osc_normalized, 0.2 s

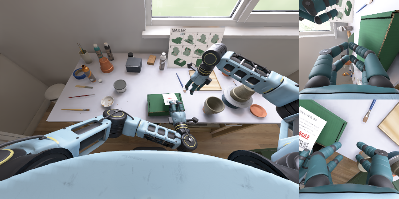R 467 -246 928, 1 0 -100, 57 -82 1, 34, tips 19 -25 131, 19 25 131, -19 25 131, -19 -25 131. L 383 -133 901, 97 7 -24, -24 -2 -97, 0, tips 19 4 132, 19 -8 131, -19 -5 131, -19 7 131. Base. Head 1 60. Camera 120 -1 1395, 50 1 -86, 1 -100 0

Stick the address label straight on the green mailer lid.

[0.016, 0.105, -0.033, 0.003, 0.001, -0.146, 0.39, 0.000, 0.000, 0.000, 0.000, 0.000, 0.000, 0.000, 0.000, 0.000, 0.000, 0.000, 0.000, 0.027, 0.006, -0.032, -0.011, 0.015, -0.001, 1.00, 0.000, -0.031, -0.021, 0.000, 0.052, -0.030, 0.000, 0.035, -0.027, 0.000, -0.055, -0.033, 0.000, 0.000, 0.000, 0.000, 0.000]
